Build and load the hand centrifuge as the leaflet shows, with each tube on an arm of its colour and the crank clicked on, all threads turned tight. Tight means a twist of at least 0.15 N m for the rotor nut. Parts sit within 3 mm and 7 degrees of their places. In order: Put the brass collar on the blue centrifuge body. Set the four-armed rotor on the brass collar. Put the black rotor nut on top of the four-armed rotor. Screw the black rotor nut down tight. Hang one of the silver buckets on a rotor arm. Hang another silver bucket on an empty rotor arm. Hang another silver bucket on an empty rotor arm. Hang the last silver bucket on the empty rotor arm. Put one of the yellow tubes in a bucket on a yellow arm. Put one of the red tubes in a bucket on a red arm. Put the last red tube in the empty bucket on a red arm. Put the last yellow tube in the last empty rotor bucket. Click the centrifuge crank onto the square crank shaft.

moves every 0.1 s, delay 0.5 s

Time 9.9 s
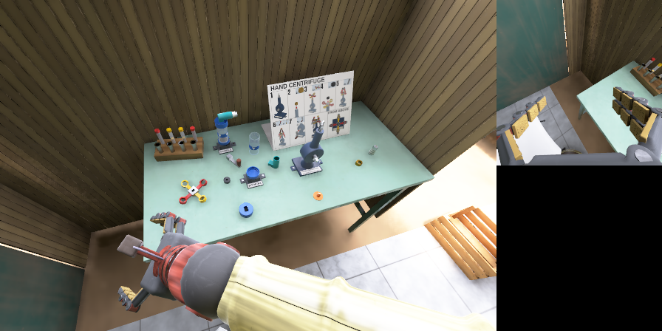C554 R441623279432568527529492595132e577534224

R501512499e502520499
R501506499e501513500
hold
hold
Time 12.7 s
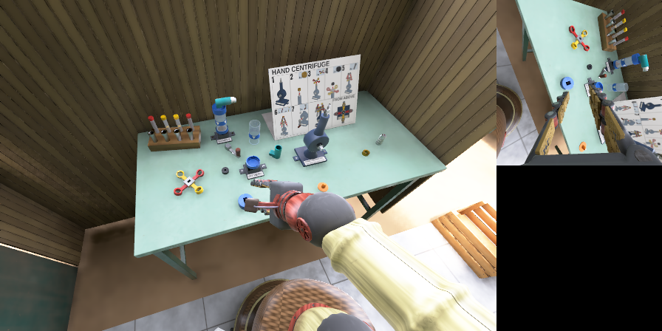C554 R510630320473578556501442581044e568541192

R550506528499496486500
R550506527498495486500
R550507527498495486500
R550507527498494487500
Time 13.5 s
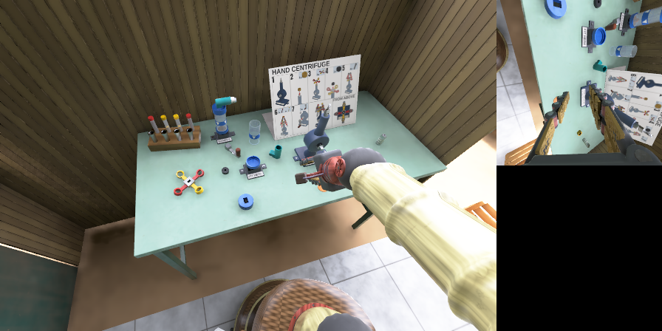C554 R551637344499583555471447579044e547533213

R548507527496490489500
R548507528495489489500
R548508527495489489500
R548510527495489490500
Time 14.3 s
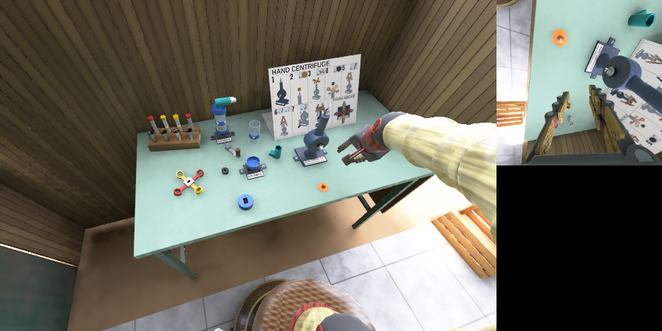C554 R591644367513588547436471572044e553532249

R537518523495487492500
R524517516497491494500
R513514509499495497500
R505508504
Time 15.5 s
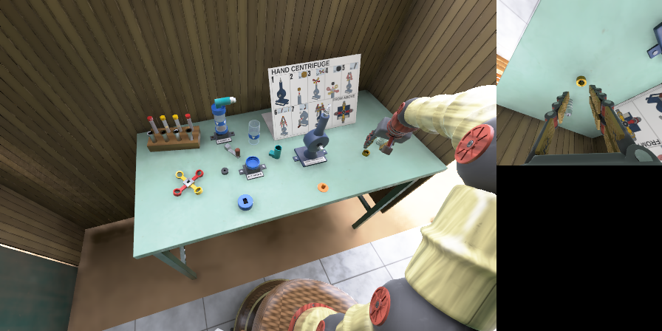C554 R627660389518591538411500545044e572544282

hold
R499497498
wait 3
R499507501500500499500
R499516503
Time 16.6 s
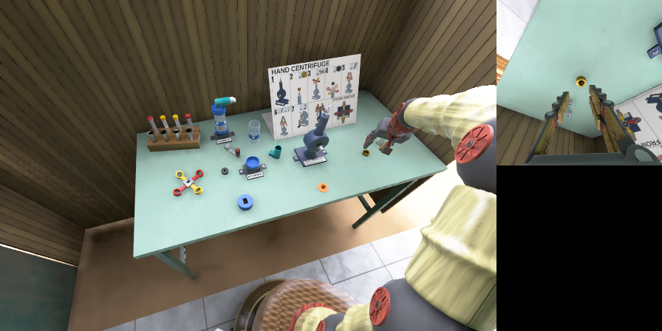C554 R627660389519591538411500545044e572544282

R500507500
R500503499
hold
hold
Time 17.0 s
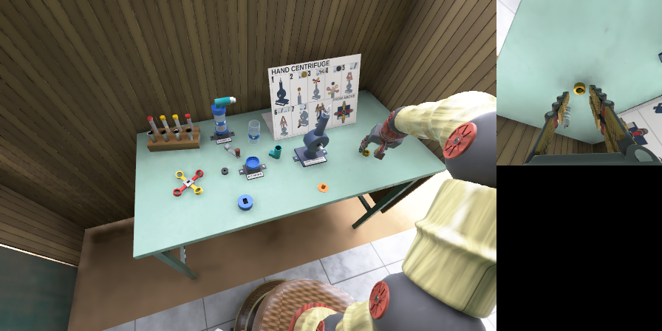C554 R626669391519591538411500545044e574547286

R501500499
hold
hold
hold
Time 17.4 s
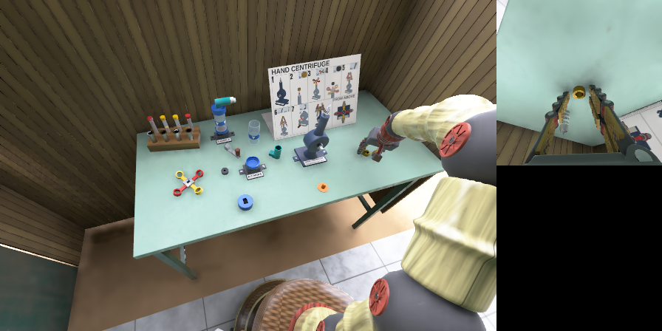C554 R626672392519590539411500545041e575549288

R499488499499500499492
R498475499499499499500
R492459499500497500500
R484451498500496501500
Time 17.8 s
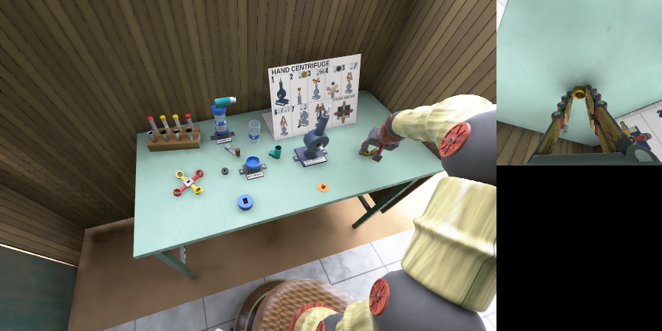C554 R626672392519590538411500545026e575549288

R478447498500496500500
R474449498500495500500
R472450499500494500500
R470451499499494501500
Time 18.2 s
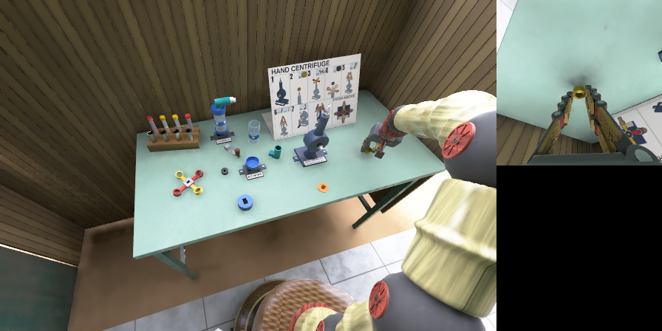C554 R625666391519591538410501544026e573548286

R469451498499495501500
R468452498500495501500
R466453498500495500500
R464455498500494500500
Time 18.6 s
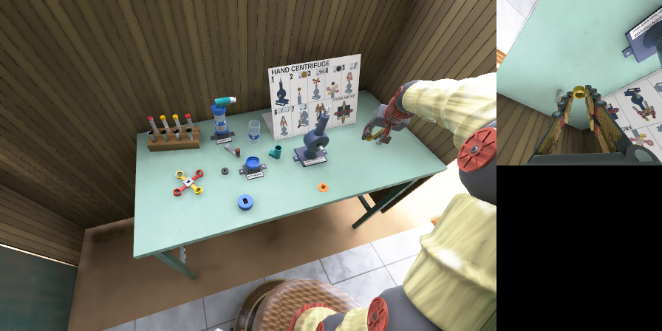C554 R616645391517590540407501537026e567540277

R463455498500494500500
R462457498500495501500
R460459498500495501500
R457463498500494501500
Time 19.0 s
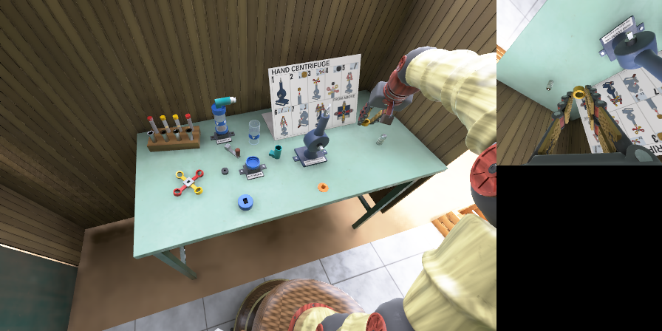C554 R603625391513591540405501530026e561535268

R455472498500494501500
R457483497501495501500
R469497498501496501500
R484506498
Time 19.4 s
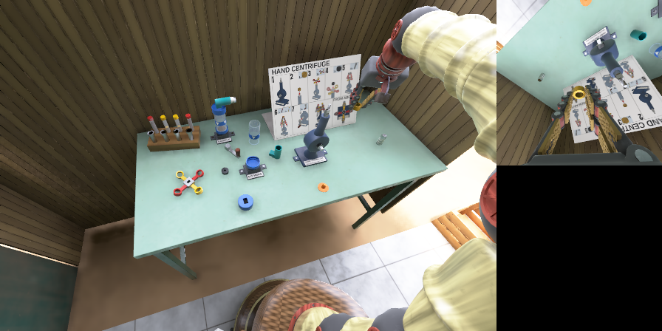C554 R587607391511591541403501523026e555532262

R495509499
R500506499
hold
R501499498
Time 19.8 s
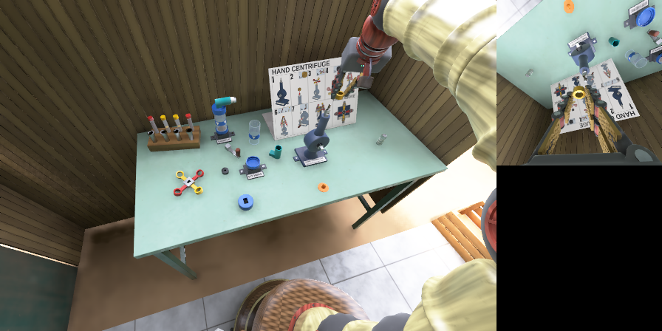C554 R569597390507590542401501516026e552530257

R501499499
hold
R501499499
hold
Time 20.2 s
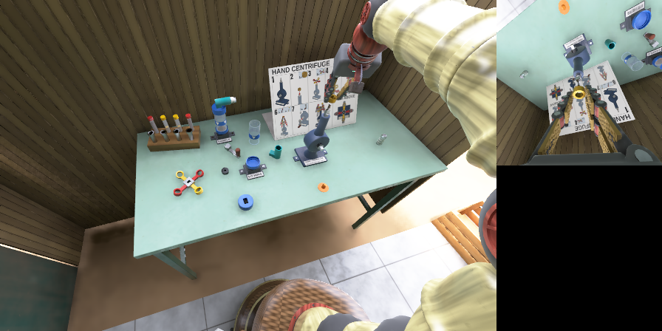C554 R566601390506591542401500514026e551530257

hold
hold
hold
hold
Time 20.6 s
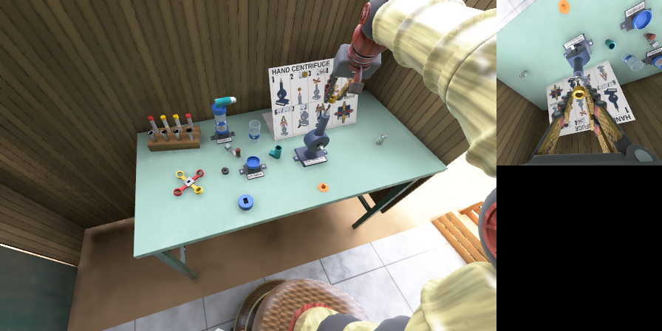C554 R566601390506591542401500514026e551530257

R502498499
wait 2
R501498498
hold
R501499498
R501504499499500500500
R500510499498500500500
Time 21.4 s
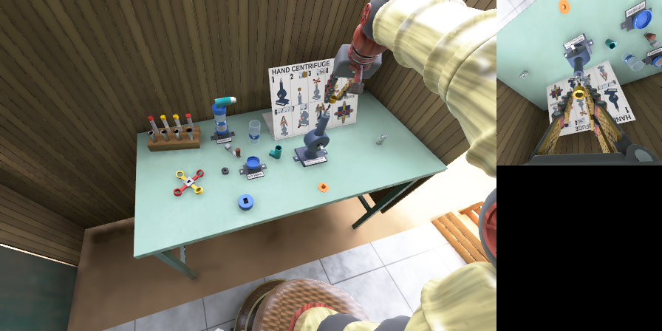C554 R567601390506590542401500514026e551530257

R500516499
R501519499
R501522498
R501523498
R501518498
R501511498
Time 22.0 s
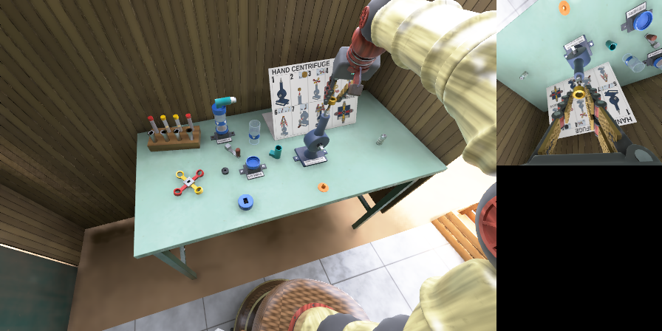C554 R567603390506591541401500514026e551530258

R501503499500500500504
R501501499
hold
hold
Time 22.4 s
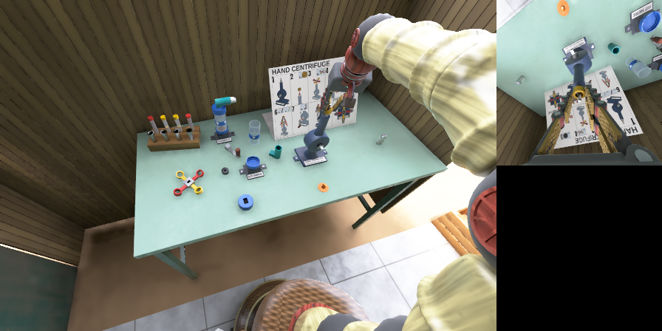C554 R567613390506591540401500514026e551531259

hold
hold
R501501499500500500512
R501500499
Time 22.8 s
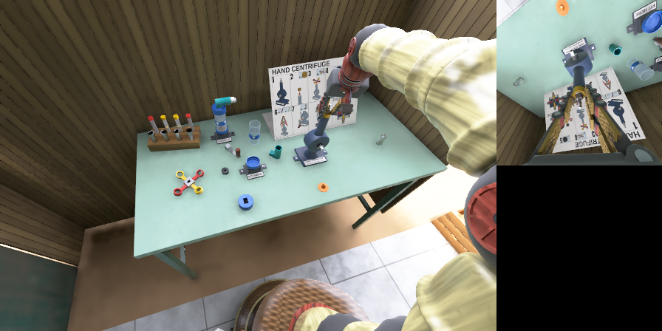C554 R567616390506591541401500514026e551532260

hold
hold
hold
hold
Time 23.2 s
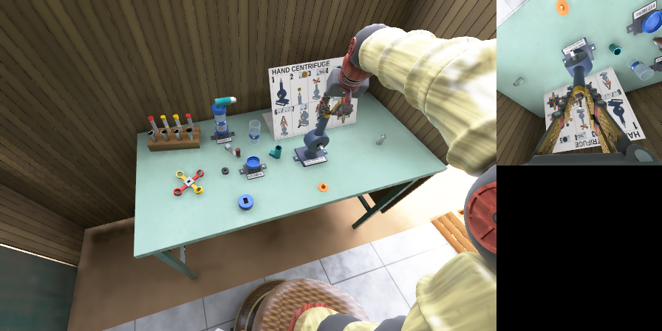C554 R567616390506591541401500514028e551532260

hold
R500488496
R499476493500499500510
R494464489500496500500
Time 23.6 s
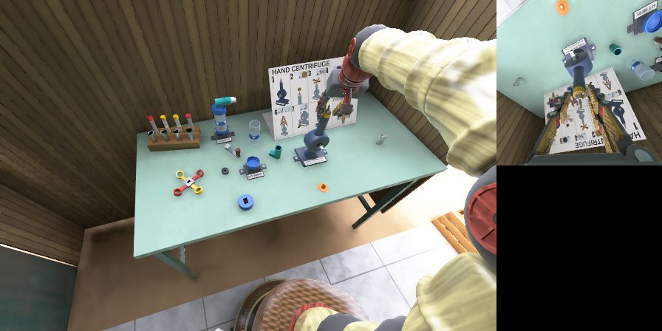C554 R567616390506591541401500514038e551532260

R486461486499493500500
R473467482499491500500
R461478479498490500500
R454491479499489500500
R452502480499489501500
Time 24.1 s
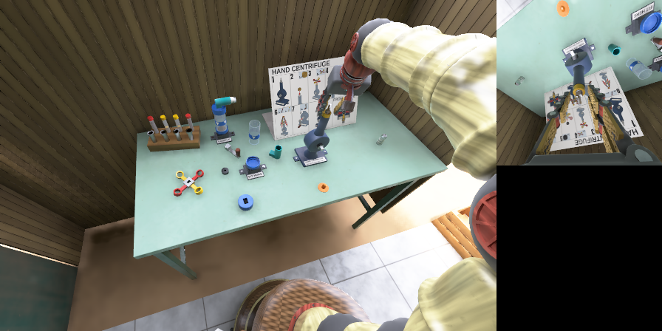C554 R566612389506591541401500514038e551531257

R451510481499489501500
R452514482499489501500
R452518483499489501500
R453520484499489501500
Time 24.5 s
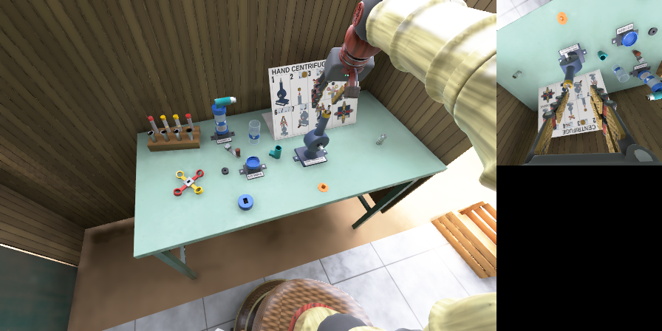C554 R555599382502592540400501501048e549529250

R453521484500489502500
R453522485500489502500
R454524485500489502500
R454524485500489502500
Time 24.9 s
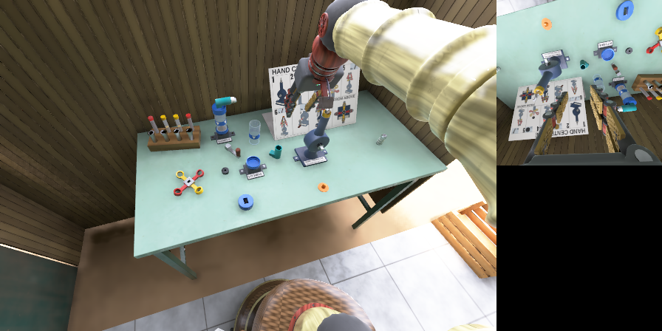C554 R535602375495592539401501486048e548529244

R455525485500489501500
R455526485501489501500
R455527486501490502500
R456527486501490502500
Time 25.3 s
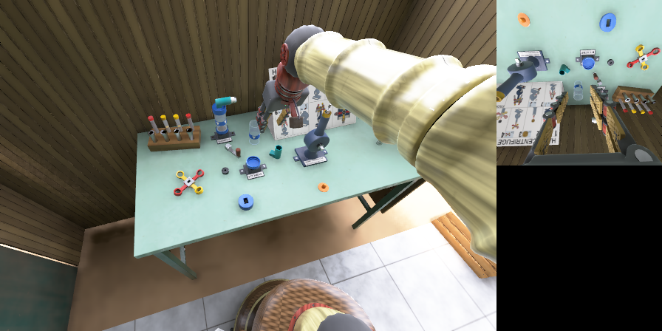C554 R514612369489592537405500470048e547529243

R457528487501489502500
R457529487501489502500
R457529487501489502500
R457529487502489502500
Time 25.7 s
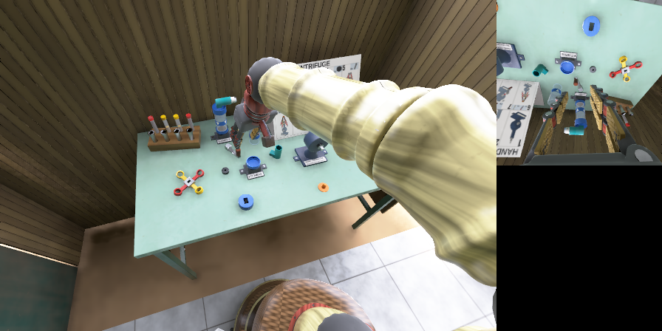C554 R495623363483592535411500455048e545530245

R458531488502489502500
R459532489502490502500
R463533491502490502500
R468533493502491502500
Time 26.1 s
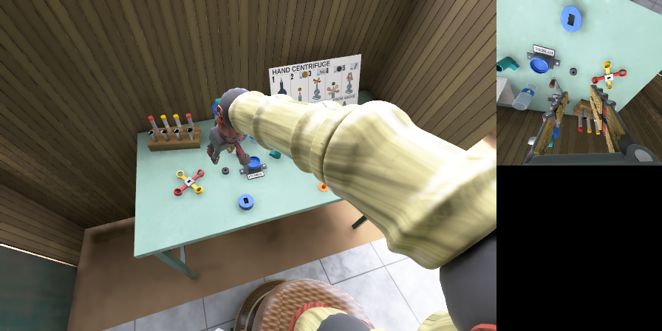C554 R476635358476591533418499442048e540532251

R479527496501494502500
R490518499501497501500
R497509500
R499504499
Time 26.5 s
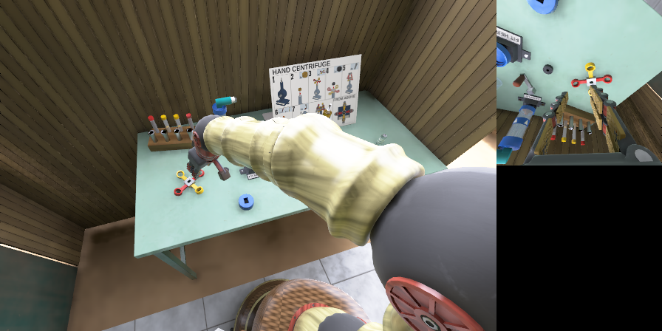C554 R458649353470590531428500430048e533535258

R500501500
hold
hold
hold
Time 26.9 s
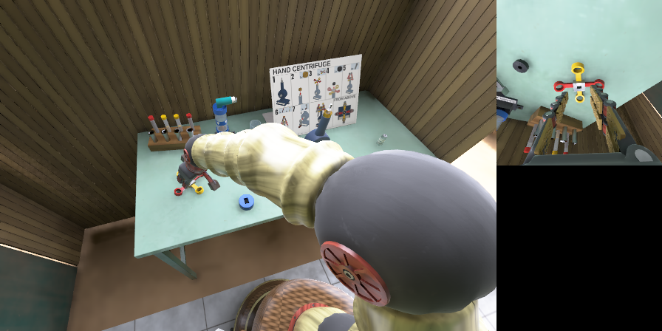C554 R448660352466589530435501424048e526539264

R499505501
R498512503
R497516503499499500500
R497514503
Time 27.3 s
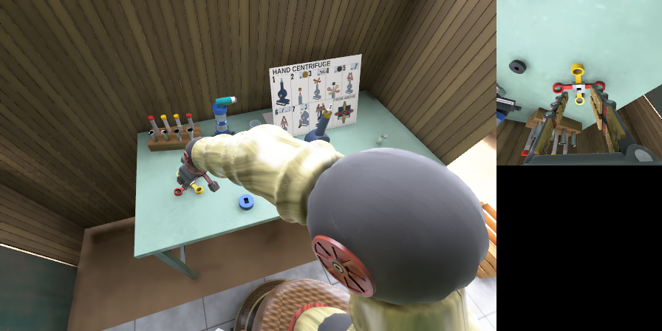C554 R448662352465589530435501424048e525539265

R498512502500500501500
R499509501501500501472
R500505500
R500502499500500500500
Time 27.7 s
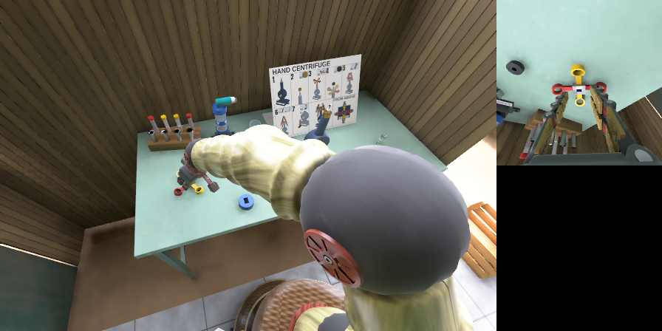C554 R447665353466589530435501424048e524540267

hold
hold
hold
hold
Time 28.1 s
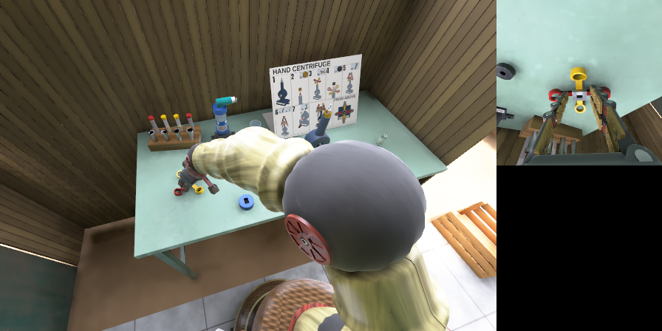C554 R446671354465589529436500423048e521543270

hold
hold
R502489499
R503477500
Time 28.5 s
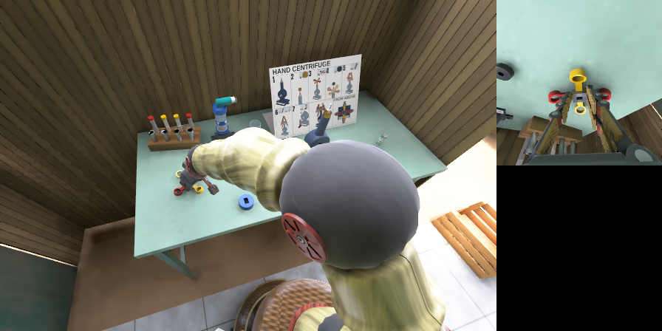C554 R445672354465589530436500423032e521543271

R508463502500502500500
R516457503500504500500
R526457506499506500500
R534460509499506499500
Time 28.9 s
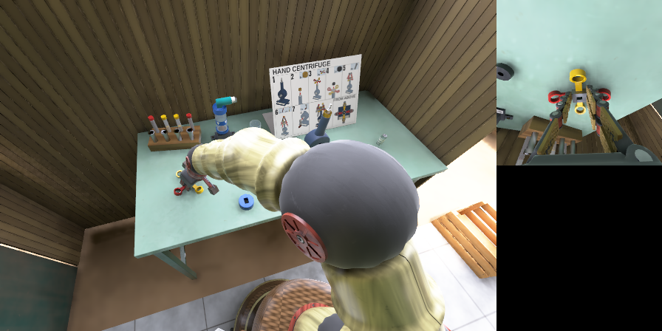C554 R445672354465589530436500423031e521543271

R539463511500506499500
R542465511500506499500
R544468511500507499500
R545470512500507499500
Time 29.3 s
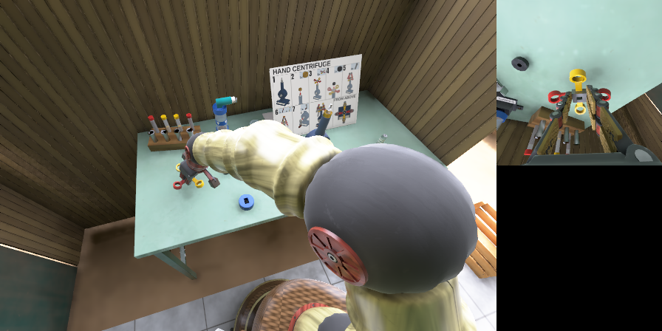C554 R449659355466589530434500425031e527539265

R545471512500506499500
R546472512500506499500
R547472513500507499500
R547473513500507499500
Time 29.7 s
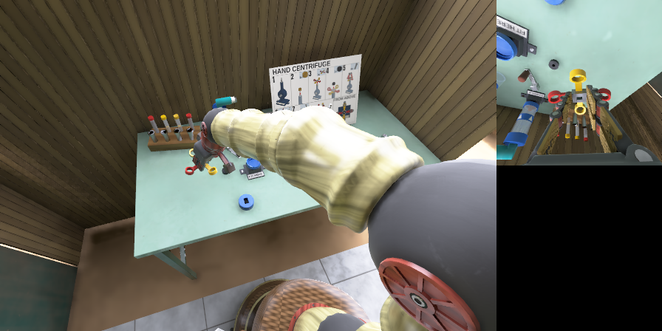C554 R464644360469589532427499431031e535534257

R548474513500506499500
R548475512500506499500
R548475513500507500500
R548475513500507500500
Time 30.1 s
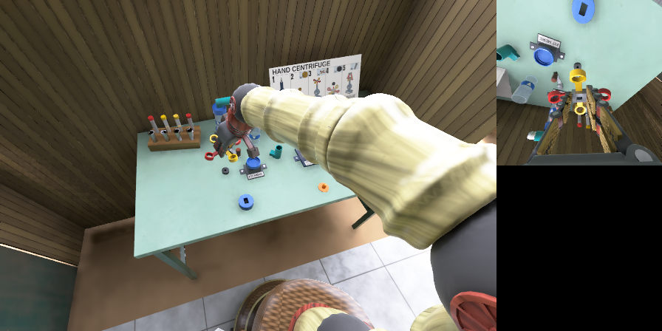C554 R483632365472590534421499438031e542532251

R549476513500506499500
R549477513501506499500
R549478513501507499500
R550478513500507499500
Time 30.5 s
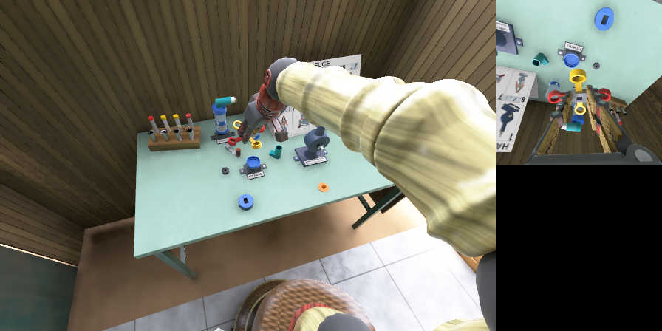C554 R503622370475590536416499446031e546530248

R550479513500507499500
R550480514501506500500
R550481514501506500500
R551483513501507499500
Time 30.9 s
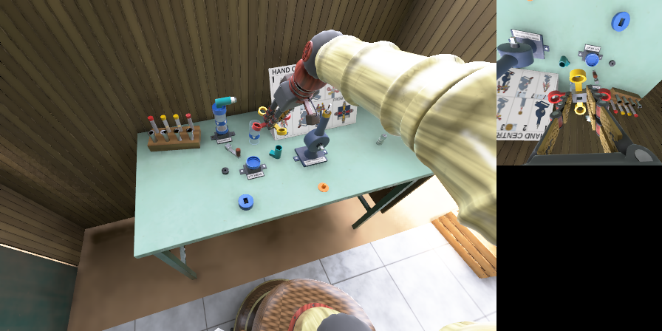C554 R523612376478590538412499453031e548530247

R549489512501507499500
R545495511501506500500
R532503508
R517508503501502499500
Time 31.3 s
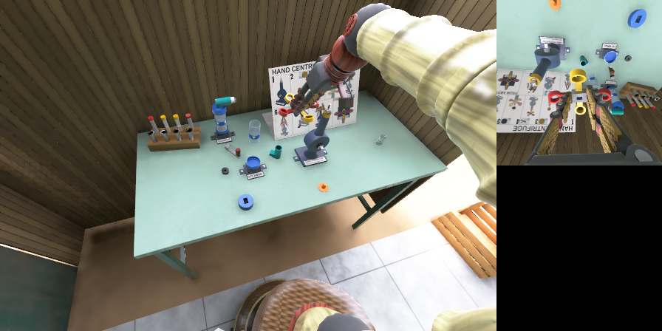C554 R543603382482590540408499462031e549530250

R506507500
R501503498
R500501498
R500501499
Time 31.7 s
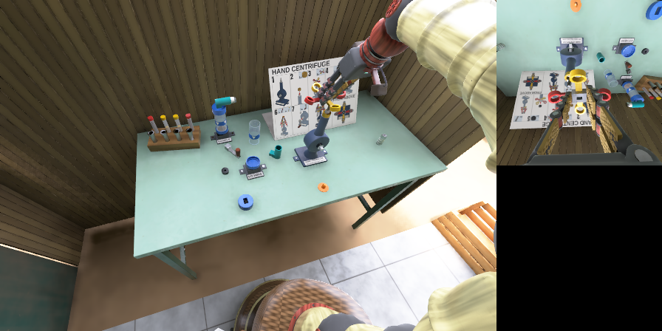C554 R564599387485589542404498470031e553530255

hold
hold
hold
R500503497500501500500
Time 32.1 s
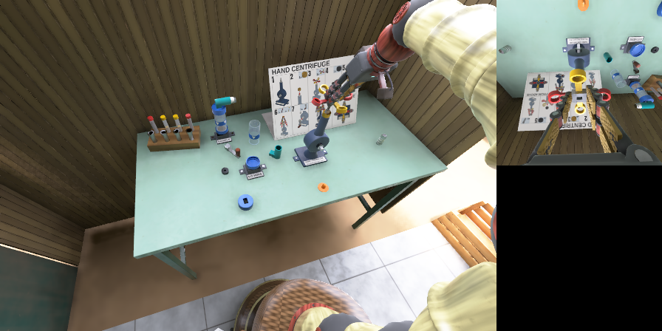C554 R568602388487589543404500472031e553531256

R499508495
R499511496500501500500
R500513497
R501515499
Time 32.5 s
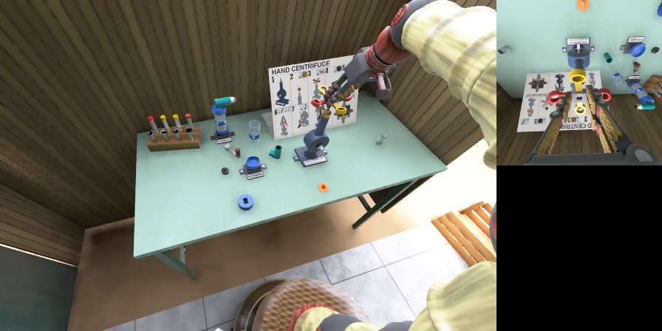C554 R568603388487589543404500472031e553531257

R501515499
R501511498
R501509499
R501503499
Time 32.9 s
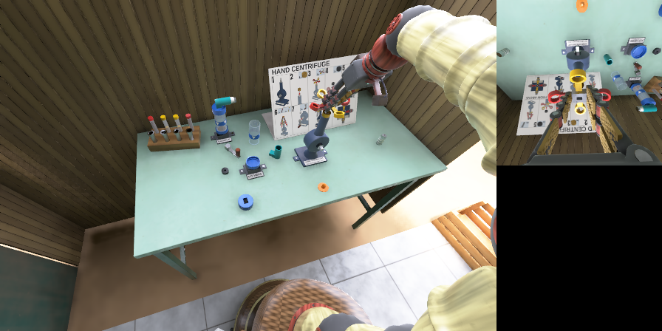C554 R567607388488589543404500473031e553531256

hold
hold
R501503499499500501513
hold
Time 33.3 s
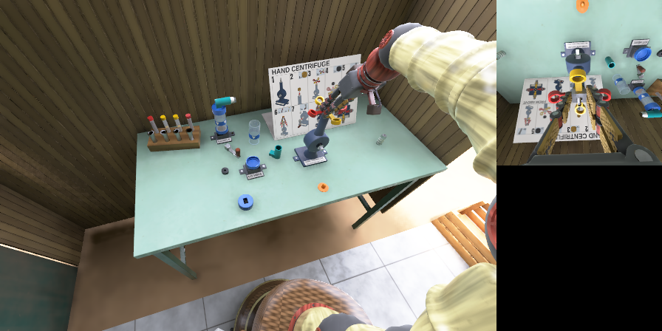C554 R567613388488589544404500473031e553532257

hold
hold
R500502499
hold
hold
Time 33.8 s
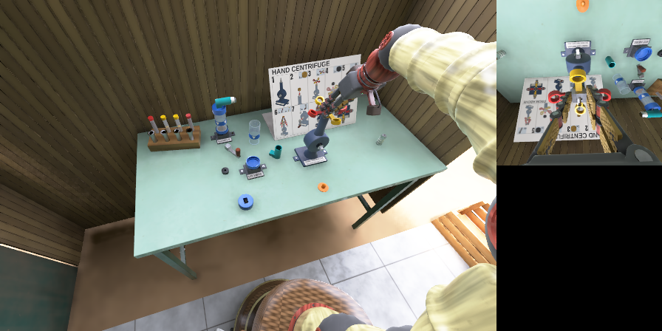C554 R567613388488589544404500473031e553532257

hold
hold
hold
R500491496
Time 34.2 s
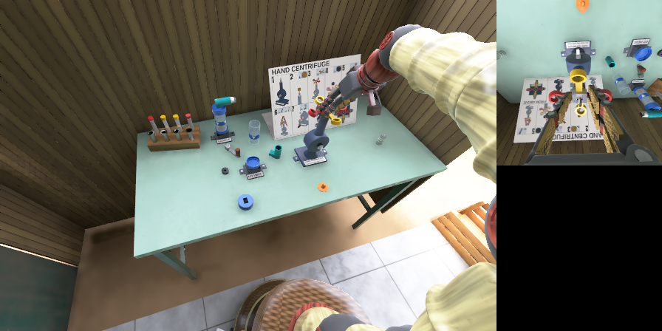C554 R567613388488589544404500473043e553532257

R498480491
R487474483498500499500
R473479475496499498500
R461491473495498498500
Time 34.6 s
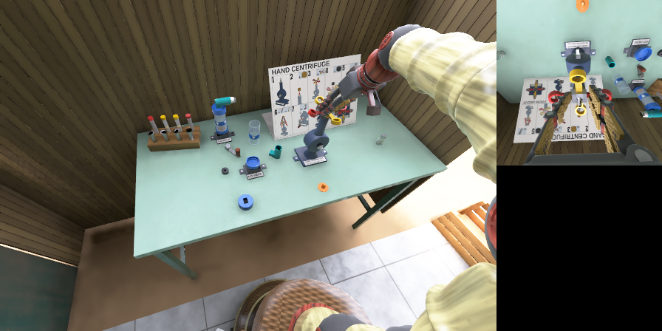C554 R567613388488589544404500474043e553532257

R455502475494498498500
R452511478493499498500
R452515481493499498500
R452518483493498499500
